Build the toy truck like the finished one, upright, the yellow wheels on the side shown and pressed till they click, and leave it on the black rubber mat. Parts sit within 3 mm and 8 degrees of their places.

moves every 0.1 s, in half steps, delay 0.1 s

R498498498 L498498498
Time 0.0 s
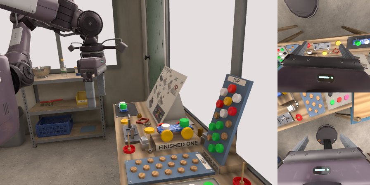C516 R465551401500600500494500400110e398469349 L443554490500600500505500600110e368480501

R498496498 L498494498
R498486498e504488502 L498486498e504486500
R498472498e504474502 L498474498e504474502
R496462498e502464502 L496462498e504462502
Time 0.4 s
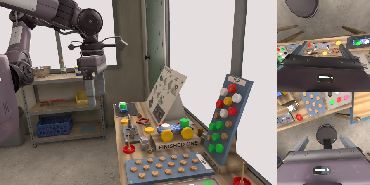C516 R466549401500600500494500400110e397468349 L444552490500600500506500600110e368479501

R496454498e500460504 L496452498e504456498
R498446498e500458504 L498446498e504454494
R498452498e502460502 L498452496e504456496
R498458498e504462502 L498458496e504458500
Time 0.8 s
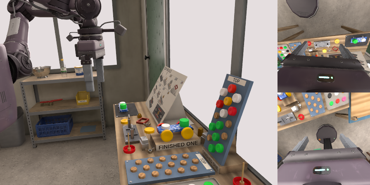C516 R465538401500600500494500400110e397459349 L443541490500600500506500600110e368470501

R498460498e504462502 L498458498e504460502
R498460498e502462502 L498458498e504460500
R496458496e502462502 L498458498e504460500
R496460496e502462502 L496460498e504460502
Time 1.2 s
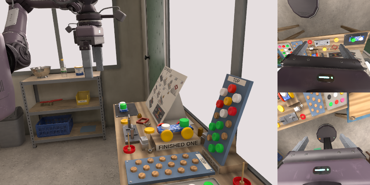C516 R466529401500600500494500400110e397450349 L444532490500600500506500600110e368461501

R496458498e502460504 L496458498e504458500
R498460498e504460504 L498458498e504458500
R498460498e504462502 L498460498e504458502
R498460498e504462502 L498460498e504460502
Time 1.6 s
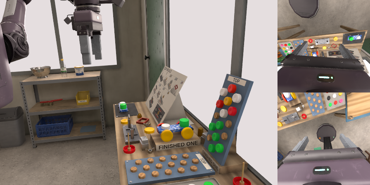C516 R465520401500600500494500400110e397441349 L443523490500600500506500600110e368452501

R498458498e504462502 L498458496e504460500
R498462498e504462502 L498460496e504460502
R496472496e508462502 L496470498e506464506
R496484496e508476502 L496484498e506478506
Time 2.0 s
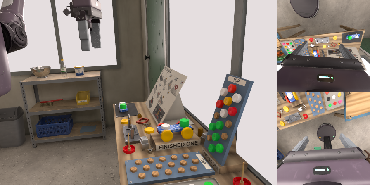C516 R466513401500600500494500400110e397432349 L444516490500600500506500600110e368443501

L498494498
hold
hold
hold
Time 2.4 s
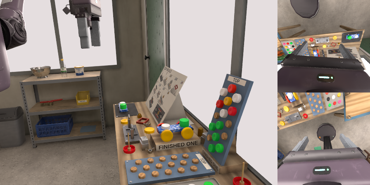C516 R465511401500600500494500400110e398429349 L444514490500600500506500600110e368440502

hold
B501502502
B505507509
B511515520
B516524532
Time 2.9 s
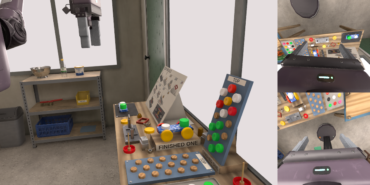C516 R466511402500600500495500400110e399429351 L443513492500600500504500600110e368440503

B521533542
B526540550
B529546557
B531551563
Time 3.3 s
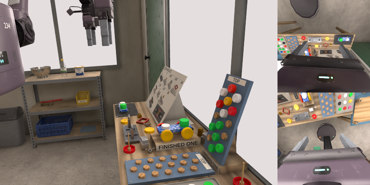C516 R475511429500600500508500400110e414429370 L441514515500600500492500600110e365440517

B533554568
B534556570
B534556571
B533555570
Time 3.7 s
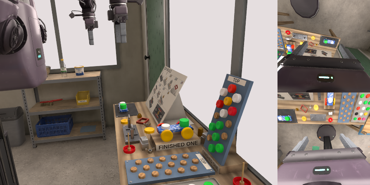C516 R480511477500600500528500404110e433429406 L430514554500600500472500596110e354440540

B532553567
B530549561
B527544555
B524537547
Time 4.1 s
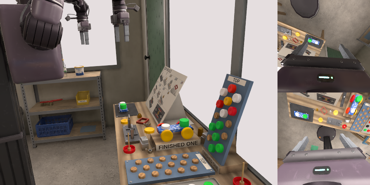C516 R477511519500600499545500411110e444428444 L413514586500600499455501589110e340440560

B519529538
B514521528
B509513517
hold
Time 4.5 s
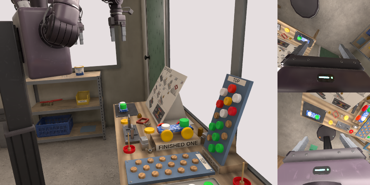C516 R469511552500600499557499418110e448428468 L396514609500600499443501582110e330440570

hold
hold
hold
hold
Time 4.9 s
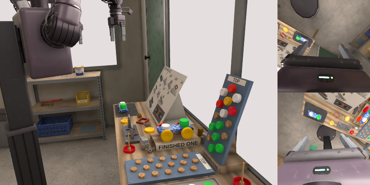C516 R469511552500600500558500419110e448428470 L395513609500600500442500581110e329440571

hold
hold
hold
hold
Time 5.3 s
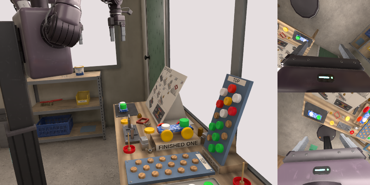C516 R468511554500600499558500419110e448429471 L395514610500600499442501581110e329440571

R500498494 L500498494
L498502500
L496508508500500498500
L493518514502500494500
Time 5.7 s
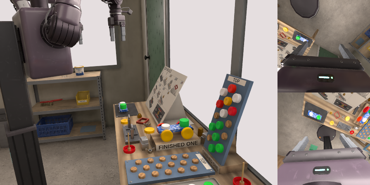C516 R468511553500600500558500419110e448429471 L395514610500600500442500581110e329440571

L489528520502498492500
L489538522502498490500
L491548526503500488500
L495562528503500486500
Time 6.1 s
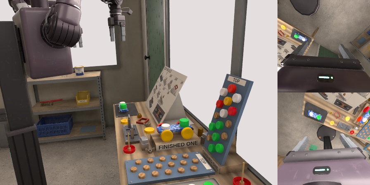C516 R468511554500600500558500419110e448429471 L394519614504600500441503581110e324446574

L501574526503502486500e469560535
L511584520503502484500e472570539
L522592511503504482500e476578541
L536598500505506482500e484584543
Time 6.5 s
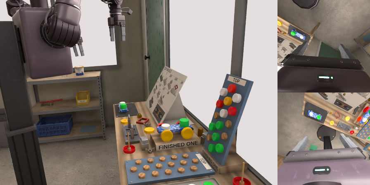C516 R468511553500600500558500419110e448429471 L394537621517599502443508582110e317459581

L551602486505506482500e496590546
L567600471505508482500e508590548
L578594457505510482500e514590545
L588588444505512484500e530590549
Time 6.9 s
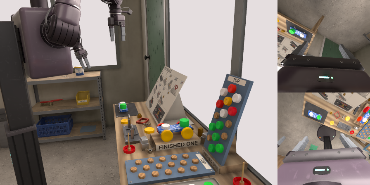C516 R468511553500600500558500419110e448429471 L405560619531595503449514585110e315478591

L593578432507514484500e538584546
L593566420507514484500e548576540
L588552412509514486500e556572540
L582542408509516488500e560562536
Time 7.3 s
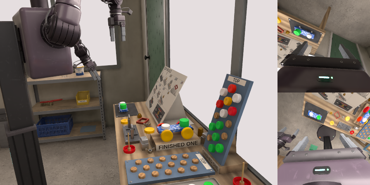C516 R468511553500600500558500419110e448429471 L425577605542590504459515590110e324496601

L576530409511516488500e569550529
L562524411512516490500e569540523
L551520416512514492500e567530521
L539512426512512494500e563522517
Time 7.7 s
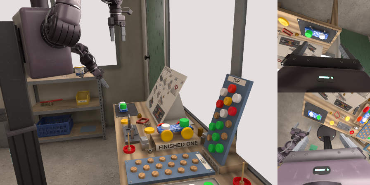C516 R468511553500600500558500419110e448429471 L440585588550587505470512595110e338508607

L529508435512512494500e557516512
L522506443510512496500e548512510
L514502455508508496500e538508506
L511500466506506496500e530502505
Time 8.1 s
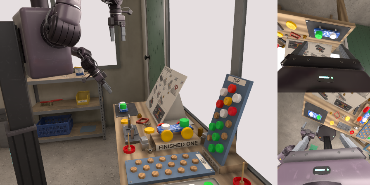C516 R468511553500600500558500419110e448428471 L449588572555583508481504598110e351512610

L505500478506504498500
L501500488
hold
hold
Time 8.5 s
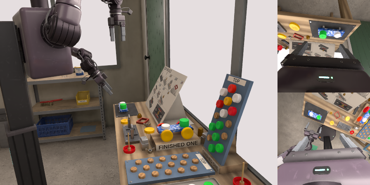C516 R468511553500600500558500419110e448429471 L451588567557582509484500599110e355512611

hold
hold
L500498496
L500496494
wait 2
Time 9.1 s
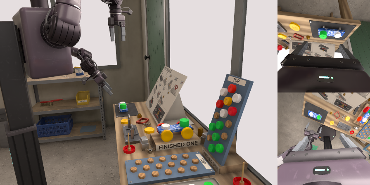C516 R468511553500600500558500419110e448429471 L451588567557582509484500599110e356513611

R504508490500510500500
R509520482500522500500
R519538469500542500500
R528552459500560500500
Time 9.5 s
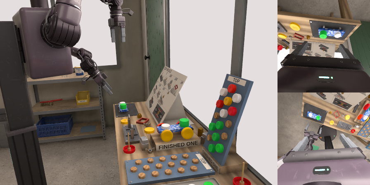C516 R469513552500600499551500414110e449429470 L451588566557582509484500599110e356513611

R534564453500574500500e577524485
R536570448500580500500e605544482
R536572446500582500500e601550480 L500500498
R536572446500582498500e579546479
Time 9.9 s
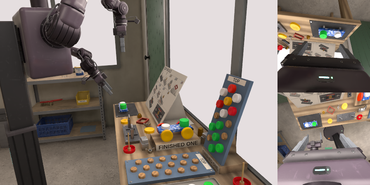C516 R476527543499600500500500400110e466434466 L451588566557582509484500599110e356513611

R534572447500582498500e563542479
R534572449500582498500
R536572448500582500500
R536572448500580500500e561560471
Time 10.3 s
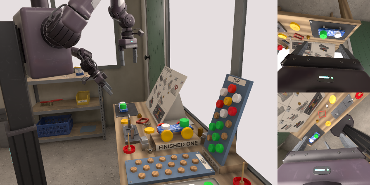C516 R485543532500600500441500419110e481444460 L451588566557582509484500599110e355512611

R536572446500580500500e559566468
R538570446500582500500e556572462
R536564444500582498500e548570458
R534560441500582498500e542574450
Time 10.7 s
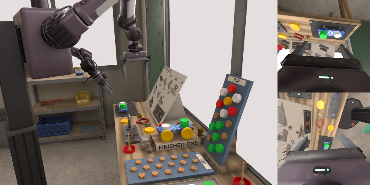C516 R493559521499600500405499468110e494458452 L451588566557582509484500599110e355513611

R531554439502582500500e532568443
R533548433502582500500e518550441
R533542427502582500500
R533536421504582500500
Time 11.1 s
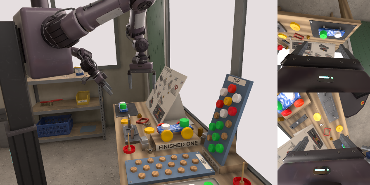C516 R501572507500600500405499531110e500471439 L451588566557582509484500599110e355512611

R532528415504582500500e492552404
R532520407504582500500e480552395
R530512401506580502500e466548397
R530504399506580502500e454542398
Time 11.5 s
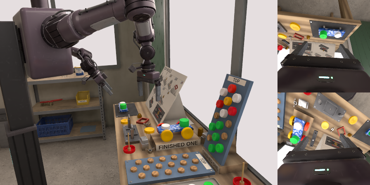C516 R508579489501600504441497581110e498482418 L451588566557582509484500599110e355513611

R530502397506582502500e444544404
R528502397506582504500e436550411
R528502397506580506500e433552423
R530502397506580506500 L498502500500500500460
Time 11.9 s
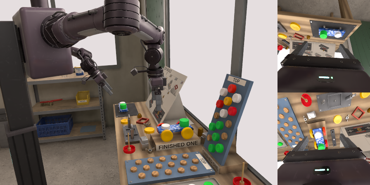C516 R514580469502600508492493599110e485493395 L451588566557582509484500599110e355512611

R530502399506580506500 L502512500
R528500399506580508500e440524458 L506530502
R528500399508580508500e449504466 L510554504500502500500
R528502397506582510500e455490474 L514568503
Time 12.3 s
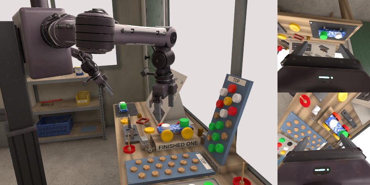C516 R522580443503599513558488580110e470502382 L452591566556582509484500599104e356514611

R530502399506580510500e469482481 L512558503
R532502401508580510500 L508538502
R536506404508580512500e490478494 L502518500
R542508410508580512460 L498504500
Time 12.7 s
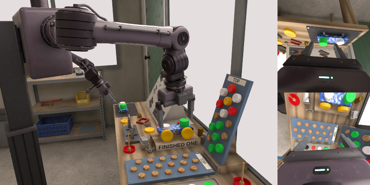C516 R529581421504599517595491530110e461500378 L455604567556582509485500599070e360519610

R548516414510578508460
R561522417516576501460 L498500502
R575528421522574491500
R587534426525570481460
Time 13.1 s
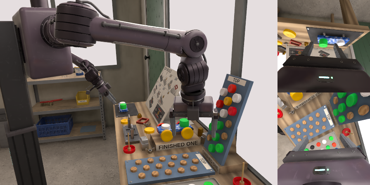C516 R541585401509597523595498470106e463498378 L455604567556582509485500599070e360519610

R587536436527564479460
R582534449527556481460
R561524465521538485465
R535512483514522489500
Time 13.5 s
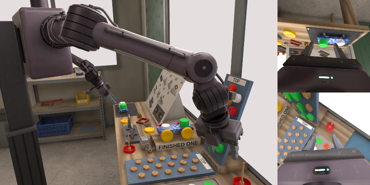C516 R560593386535589531569498428048e467499381 L455604566556582509485500599070e360519610

R516504495506510494500
hold
hold
R496498502500500500500
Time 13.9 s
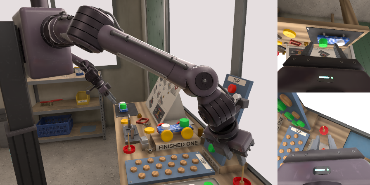C516 R565595384542585532561500421028e469500382 L455604567556582509485500599070e360519610

hold
hold
hold
R496494502 L496498502
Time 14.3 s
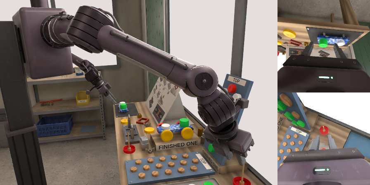C516 R565596384542585532561500421028e469500382 L455604567556582509485500599070e360519610

R494494502
L496500502
hold
hold
hold
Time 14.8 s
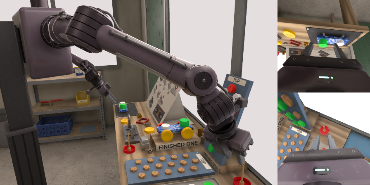C516 R565595384542585532561500421028e468500382 L455605567557582509485500599070e359519610

R506504506500500500494 L508500502500500500492
R517512513 L520504503
R529530523500500498500 L538516506
R537544526 L550528506
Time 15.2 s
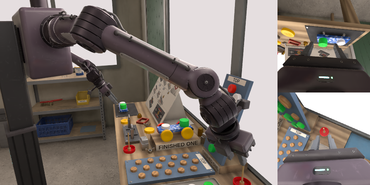C516 R567598386542585532561500421027e471500383 L458605567557582509485500599070e362520610

R535548527 L544536506
R523544523e544530542 L530536505500500498500e536516493
R511530516e527532527 L516528501
R502520508e513526517 L508516502
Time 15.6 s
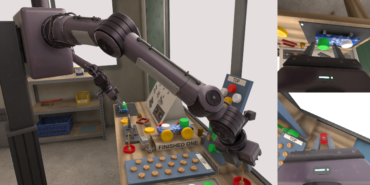C516 R575608391542585533562500421022e483504393 L468613569557582509485500599062e370524608

Re510514512 L502506500
R498500500500500500500
L498500500
R498498502500500500478 L498500500500500500460
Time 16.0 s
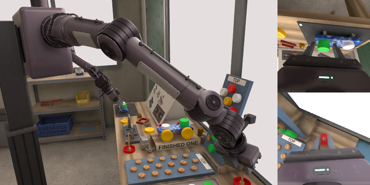C516 R575610392542585533561500421022e484507395 L469615569557582509485500599062e372525607

L498500500500500500460
R496496500 L498498502500500500460
hold
L496498500500500500460
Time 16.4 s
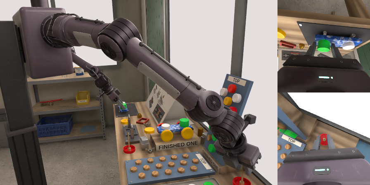C516 R575610392542585533561500421019e484507395 L469615569557582509485500599043e373525607

L496500500500500500490
L496500500500500500490
L498500500500500500490
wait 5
R492484496498498500500 L496484500
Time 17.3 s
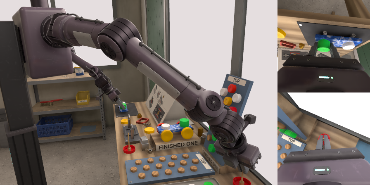C516 R575610392542585533561500421003e484507395 L469615569557582509485500599041e373525607

R486466493498494500500 L496466502500502500500
R479434487498490500500 L497444512506512500500
R475408487496486502500 L493436518514526499500
R474390495496482504500 L493446526524546499500
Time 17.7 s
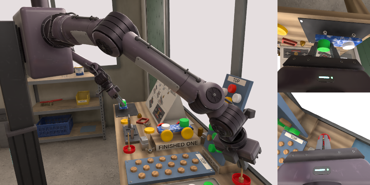C516 R574603390541585533564499424003e480502390 L469608570557582508489498599041e370522609

R466388503496480504500 L493466530534564497500
R432414511494476504500 L493476534540572496500e474462511
R397448516494474504500 L494480538542572494500e476464509
R379476519496476504500 L492480538542572492500e472472505
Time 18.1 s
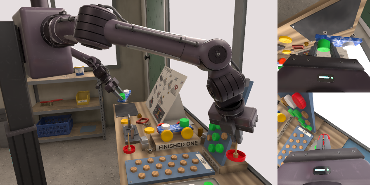C516 R565582390534587535575498434003e469499382 L468600576560580501532475592041e364514611

R373492529498478502500e404492462 L490480538542572490500e474474503
R382498551498478502500e415488472 L490480540544572488500
R395500570496478504500e433494483 L490480544543570486500
R414500592498478504500e454500492 L492482546545568484500
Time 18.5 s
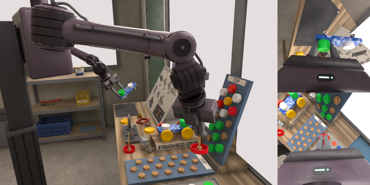C516 R539579397526589538585497448003e448498373 L466596584564577491569448550041e358507612

R426500603498478502500e470504493 L492484546545568482500
R434500609498480502500 L490484546545568482500
R437498611500480502500 L490482542547568480500
R437500611500480502500 L490486538547566476500
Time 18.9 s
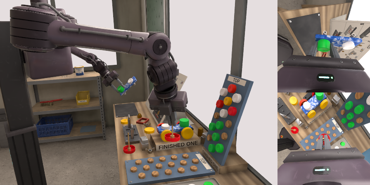C516 R522579419518590539593498462003e440499372 L464592595566573482572432490041e352504612

R437498611500480502500e518506501 L492488536547566474500
R439498611500480502500e530510505 L491488534547564474500
R441498611500480502500e542508508 L492488536547564472500
R443500610502480502500 L492488536549562468500e508490504
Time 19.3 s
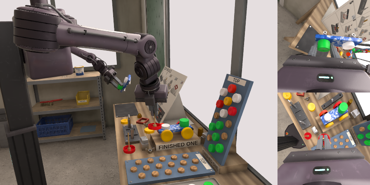C516 R509579443510591541597499477003e443499372 L463590603568568474541435436041e350502612

R445500610502480502500 L492490536549560468500
R451498614502480500500 L492486538549560466500
R457500618502480500500 L490488538547560466500
R467500619502480502500 L492490538545554466500
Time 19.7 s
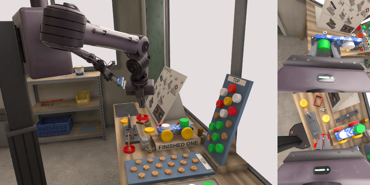C516 R497580468503590543600500492003e458499376 L461587611570563465490461409041e352500612

R475502619502480502500 L493492534541546466500e512510501
R477502621502480502500 L493494522531534475500
R477500621504480500500e607496610 L493494512519520485500
R477498621504480500500e591494618 L496494504508510492500
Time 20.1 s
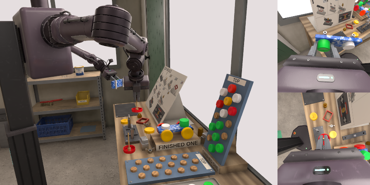C516 R491580495495590543600502507003e484499393 L460586619570558458452495412041e354501612

R477498621504482500500e575496625 L498496500
R477500621504482500500e561498628 L498498498500500500500
R477500621504480500500
R477500619506480502500
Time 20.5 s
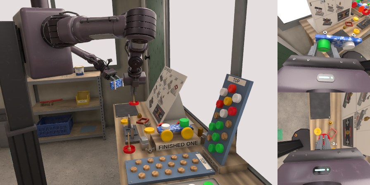C516 R487581523489589544598502521003e501498420 L460585620570557457448500414041e354501612

R477500619506480502500
R479500619506480500500
R479500621506480500500e497504624
R479504619506482500500e487506623
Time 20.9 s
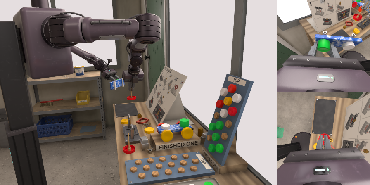C516 R482581550481587545593502536003e505500447 L459586620570557457448500414041e354501612

R479514613506482500500e477516617
R482540591506484500500e470530597
R489564565506490500500e471538577
R497584532504496500500e474546551
